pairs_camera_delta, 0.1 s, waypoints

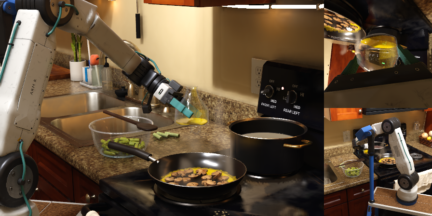R 94 17 1625, 75 60 -26, 30 3 95, 102. Camera 559, -2 -97 -24

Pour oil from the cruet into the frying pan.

position x=+13 y=-7 z=+61 rotation rx=+9.5 ry=-8.5 rz=-4.1 grip=-10
